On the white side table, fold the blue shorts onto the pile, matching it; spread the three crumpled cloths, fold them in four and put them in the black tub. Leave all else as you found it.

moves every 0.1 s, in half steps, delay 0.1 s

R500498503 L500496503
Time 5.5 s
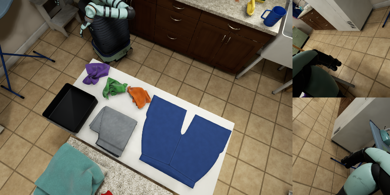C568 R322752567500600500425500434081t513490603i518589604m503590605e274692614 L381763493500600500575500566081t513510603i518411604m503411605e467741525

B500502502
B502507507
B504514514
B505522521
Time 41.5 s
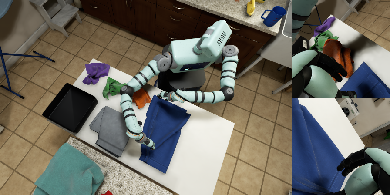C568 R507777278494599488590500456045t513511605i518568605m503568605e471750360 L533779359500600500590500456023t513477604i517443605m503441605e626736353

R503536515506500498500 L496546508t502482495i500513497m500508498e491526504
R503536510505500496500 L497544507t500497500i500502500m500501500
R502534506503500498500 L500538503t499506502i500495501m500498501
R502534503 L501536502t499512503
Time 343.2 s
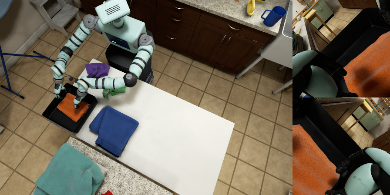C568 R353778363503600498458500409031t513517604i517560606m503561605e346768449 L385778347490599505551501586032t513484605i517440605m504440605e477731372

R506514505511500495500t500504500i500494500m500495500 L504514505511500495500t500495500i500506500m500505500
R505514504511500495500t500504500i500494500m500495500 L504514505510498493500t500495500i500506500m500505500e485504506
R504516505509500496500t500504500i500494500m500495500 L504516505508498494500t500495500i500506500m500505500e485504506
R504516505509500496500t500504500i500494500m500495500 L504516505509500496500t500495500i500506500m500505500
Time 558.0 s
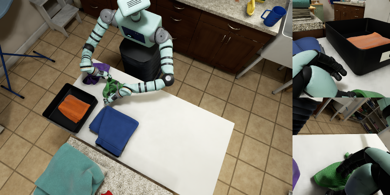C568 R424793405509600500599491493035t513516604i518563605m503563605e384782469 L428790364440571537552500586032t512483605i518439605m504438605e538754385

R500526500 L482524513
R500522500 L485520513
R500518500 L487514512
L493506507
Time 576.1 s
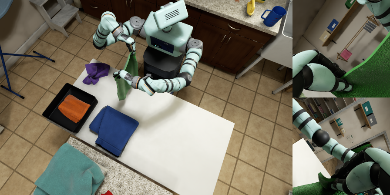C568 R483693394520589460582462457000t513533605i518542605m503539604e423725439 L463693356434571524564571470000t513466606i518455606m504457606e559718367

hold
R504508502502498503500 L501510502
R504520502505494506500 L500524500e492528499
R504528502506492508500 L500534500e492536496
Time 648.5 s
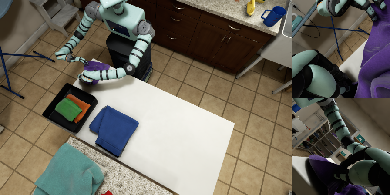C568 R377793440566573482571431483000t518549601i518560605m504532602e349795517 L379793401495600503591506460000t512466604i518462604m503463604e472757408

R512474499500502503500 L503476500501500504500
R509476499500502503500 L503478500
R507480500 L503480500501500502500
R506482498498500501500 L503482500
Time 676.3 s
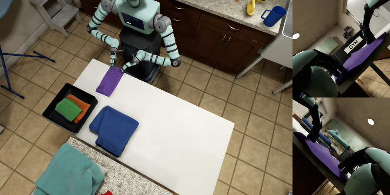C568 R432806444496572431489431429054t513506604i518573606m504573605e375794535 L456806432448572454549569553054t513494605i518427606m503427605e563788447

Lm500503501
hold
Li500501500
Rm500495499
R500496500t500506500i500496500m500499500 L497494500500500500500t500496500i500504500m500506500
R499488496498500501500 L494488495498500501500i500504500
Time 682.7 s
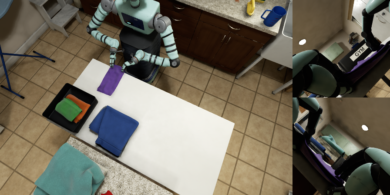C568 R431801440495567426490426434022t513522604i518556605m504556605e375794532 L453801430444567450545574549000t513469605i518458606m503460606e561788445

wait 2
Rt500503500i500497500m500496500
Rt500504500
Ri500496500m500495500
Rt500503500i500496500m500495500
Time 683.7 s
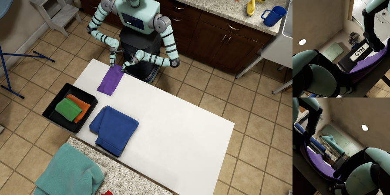C568 R431801440495567426490426434008t513528604i518549605m504547605e375794532 L453801430444567450545574549000t513469605i518458606m503460606e561788445

Rt500503500i500496500m500495500
Rt500503500i500496500m500495500
Rt500504500i500496500m500494499
Rt500505500i500495500m500493499
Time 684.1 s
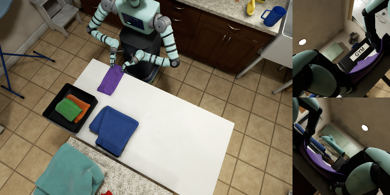C568 R431801440495567426490426434003t513529605i518545605m504544607e375794532 L453801430444567450545574549000t513469605i518458606m503460606e561788445

Rt500506500i500495500m500498499
Rt500507499i500494498
Rt500508497i499496498m500494497
Rt502523491i498486494m501488495
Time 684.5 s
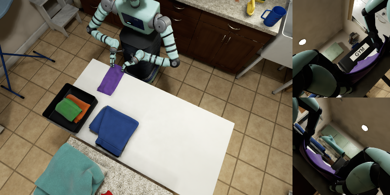C568 R431801440495567426490426434001t513530606i518543606m504545607e375794532 L453801430444567450545574549000t513469605i518458606m503460606e561788445

Rt504535481i497477488m501483491
Rt506540475i497474484m501482489
hold
hold
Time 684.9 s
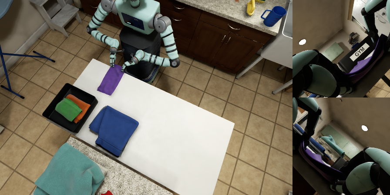C568 R432800440495567426490426434000t513532605i518542605m503543606e375794532 L453801430444567450545574549000t513469605i518458606m503460606e561788445

hold
Rt506538476m502483490
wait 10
R498488497502500499500 L498486497502500499500
R496472491504500499500 L495470494503500498500
R495462489506500498500 L495460489505500496500
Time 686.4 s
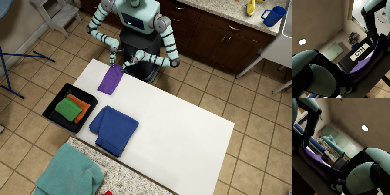C568 R431799440495567426490426433000t513532605i518543605m503541606e375793531 L452799429445567451546574550000t513469605i518458605m503461606e560787444

R493456487506500498500i497474484e491484474 L493456487505500496500e487478475
R492452486506500498500e489480468 L492452486504500495500e483476470
R491450484507500500500e491480467 L491450484504500495500e482476471
R490448483507500500500e493480466 L490448483506500495500e479474471
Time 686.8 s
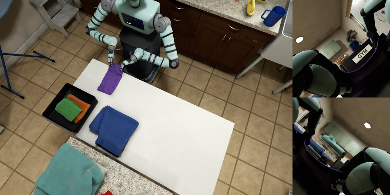C568 R429788436496572430489430429000t513532605i518543605m503541606e373789525 L451788425447571454549570552000t513469605i518458605m503461606e557783438

R489446481509500499500e493476463 L488446479506500495500e477470468
R486444478509500499500e492470459 L486444478505500494500e474466467
R487442475509500499500e491466457 L485442476507500493500e473462466
R484442475510500497500 L484440475509500491500e470456465
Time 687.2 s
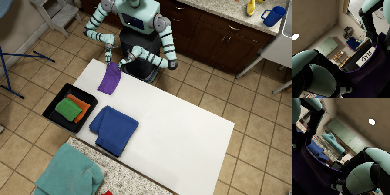C568 R427778431497576435489435425000t513532605i518543605m503540606e372783516 L448779421450576457552565555000t513469605i518458605m503461606e551775431

R483440473512500499500 L481440474509500491500e470454465
R482440471512500499500 L481438474507500493500e469450468
R480440472512500499500 L480440472508500494500e471450469
R478438474512500499500 L477438472510502493500
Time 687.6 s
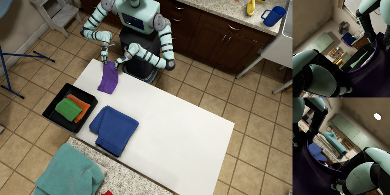C568 R423766425498581442488442419000t513532605i518543605m503540606e370773507 L444766415455581462555559559000t513469605i518458605m503461606e544765424

R476440473512498499500 L476438473510502490500
R470440475512498499500 L471440477509500491500
R465440479512500496500 L466440480509500491500
R462440481512500496500 L460440482509502491500
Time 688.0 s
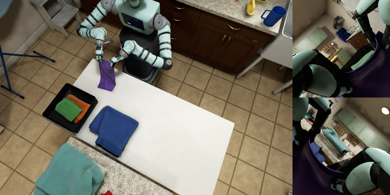C568 R417754419500586450488450414000t513532605i518543605m503540606e367762501 L438754409460586469559550563000t513469605i518458605m503461606e535753418

R460442482512498499500 L460442482509502491500i496527483
R460444482512498499500 L458444483509502491500
R458444483512500499500 L458444483509500491500
R459446485512500499500 L459446485510500493500
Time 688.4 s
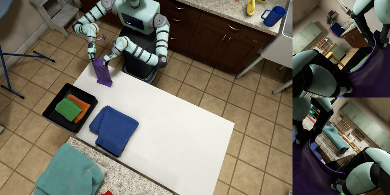C568 R408742415502591458488459410000t513533605i518543605m503540606e365750498 L429742404467591475564541565000t513469605i518459605m503462605e523742417

R461446487512498499500 L461448487510502493500
R462450488512498499500 L462450488507502493500
R462452488512500499500 L463450490507502493500
R463452490512500499500 L463452490507500493500
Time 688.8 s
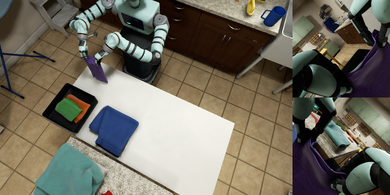C568 R399731411503594467489468406000t513533604i518543605m503540606e365740496 L420731401472594482567532567000t513469605i518459605m503462605e512731418

R464454491509498499500 L463454490505500494500
R465458493509500499500 L465458493505502494500
R466460495510500500500 L466460495505502494500
R469464495508500501500 L469464495506500495500
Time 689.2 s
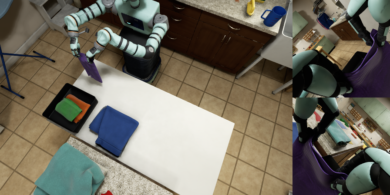C568 R391722409505597475489476404000t513533604i518543605m503540606e366731494 L411722399478597488569524568000t513469605i518459605m503462605e500722423

R471466494507500500500 L470466497505500496500
R472468496507500500500 L473468497504500495500
R479472498506498501500 L478472496504500495500
R488482501503498500500 L487484499
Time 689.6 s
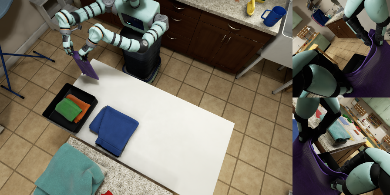C568 R384716408505598481490482402000t513533604i518543605m503540606e369725492 L405716398483598492570518569000t513469606i518459605m503462605e491714429

R498492501
hold
hold
hold
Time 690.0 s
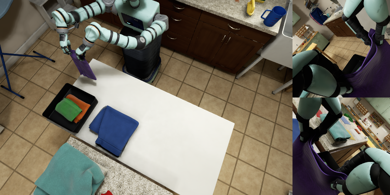C568 R383715408505598482490482402000t513533604i518543605m503540606e369724492 L403715398483598493570517569000t513469606i518459605m503462605e490713430

hold
L505496504
L507496503
hold
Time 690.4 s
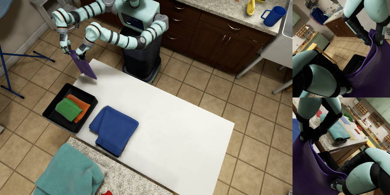C568 R383715408505598482490482402000t513533604i518543605m503540606e369724492 L404715398483598493570518569000t513469606i518459605m503462605e491714430

hold
hold
B501500500
B506500500
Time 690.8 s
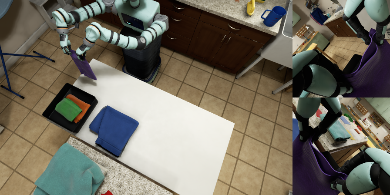C568 R383715408505598482490482402000t513533604i518543605m503540606e369724492 L404715398483598493570518569000t513469606i518459605m503462605e491714430

L504498502 B516500500
B527500500
R499504491 B536500500
B543500500
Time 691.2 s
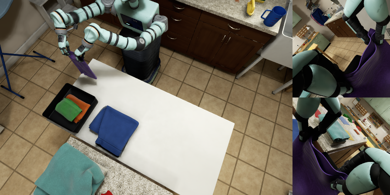C568 R379714401505598481490482402000t513533604i518543605m503540606e364724482 L401714391483598492570518569000t513469606i518459605m503462605e486714420

B549501500
B553501500
B554500500
B553500500
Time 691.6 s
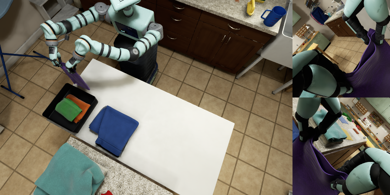C568 R369715378505598482490482402000t513533604i518543605m503540606e355724462 L390715367483598493570518569000t513469606i518459605m503462605e476714400

B550500500
B544500500
B537500500
B528500500
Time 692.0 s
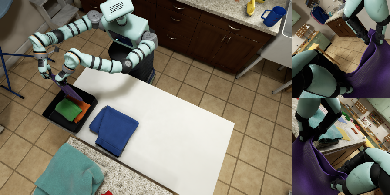C568 R360715361506598482490483402000t513533604i518543605m503540606e346724445 L381715351483598493570517569000t513469606i518459605m503462605e468714382

B517500500
B507500500
hold
hold
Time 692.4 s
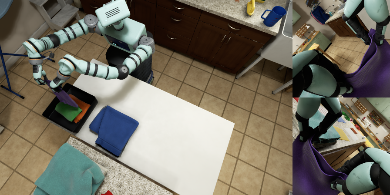C568 R358715356505598482490482402000t513533604i518543605m503540606e344724441 L379715346483598493570517569000t513469606i518459605m503462605e466714378

hold
hold
hold
hold
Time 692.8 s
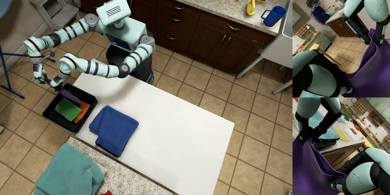C568 R358715356505598482490482402000t513533604i518543605m503540606e344724440 L379715346483598493570517569000t513469606i518459605m503462605e466714378

hold
hold
hold
hold
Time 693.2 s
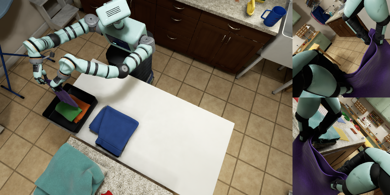C568 R358714356505598482490482402000t513533604i518543605m503540606e344724440 L379714346483598493570518569000t513469606i518459605m503462605e466714378

hold
hold
hold
hold
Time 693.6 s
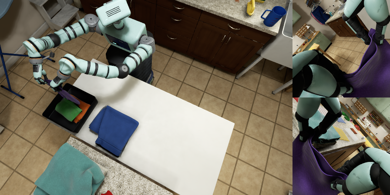C568 R358715356505598482490482402000t513533604i518543605m503540606e344724440 L379715346483598493570517569000t513469606i518459605m503462605e466714378

hold
hold
hold
hold
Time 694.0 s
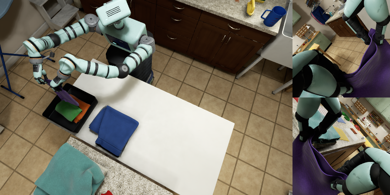C568 R358715356505598482490482402000t513533604i518543605m503540606e344724440 L379715346483598493570518569000t513469606i518459605m503462605e466714378

hold
hold
hold
hold
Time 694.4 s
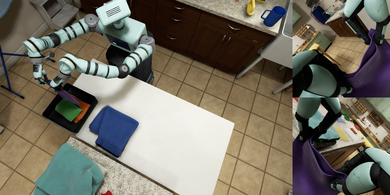C568 R358715356505598482490482402000t513533604i518543605m503540606e344724440 L379715346483598493570518569000t513469606i518459605m503462605e466714378

hold
hold
hold
hold
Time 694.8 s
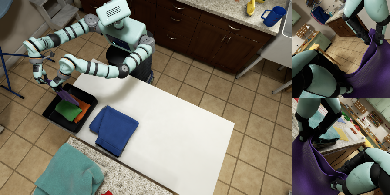C568 R358715356505598482490482402000t513533604i518543605m503540606e344724440 L379715346483598493570518569000t513469606i518459605m503462605e466714378

hold
hold
hold
hold
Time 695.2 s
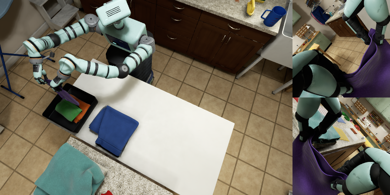C568 R358715356505598482490482402000t513533604i518543605m503540606e344724440 L379715346483598493570518569000t513469606i518459605m503462605e466714378

hold
R502498503 L505498504
R504506509 L504506509
R506514515 L505516514
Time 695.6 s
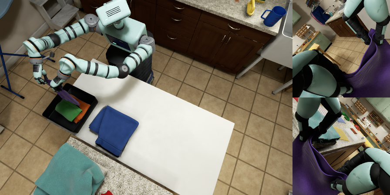C568 R358715356505598482490482402000t513533604i518543605m503540606e343725441 L379715346483598493570518569000t513469606i518459605m503462605e466714377

R503520515503500500500 L503522515502500499500
R502522513 L504524512
R503524510 L504524509502500499500
R500526507 L502526506
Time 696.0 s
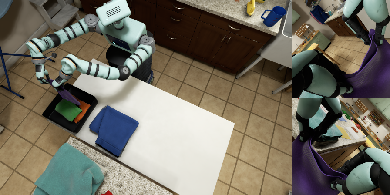C568 R358720359505598483490483402000t513533604i518543605m503540606e341729443 L379720349483598493570517569000t513469606i518459605m503462605e468718376

R498528501 L500528500
R498528494497500500500 L500528493497502502500
R495526486494500502500 L498526487495500506500
R492522479491502501500 L495524479495498506500
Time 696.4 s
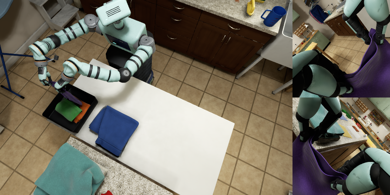C568 R357727358505598481490482402000t513533604i518543605m503540606e340734445 L378727348482598492571518568000t513469606i518459605m503462605e469723374

R488520474490502503500 L490518473493498507500
R486518471488502501500 L488516469493498507500
R486518471488502501500 L488518469493498507500
R486518471490502503500 L488520469491498509500
